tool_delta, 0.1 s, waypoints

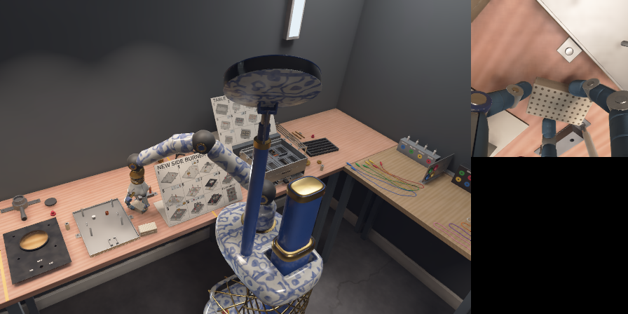R -352 1170 1250, 1 100 0, -72 0 69, 50, tips 0 -32 147, 30 17 147, -29 16 147. Base. Camera 1202, 5 57 82, 100 -8 0

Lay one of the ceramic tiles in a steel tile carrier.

R501500500500500500482t500507497i489494496m511494496 B500500500
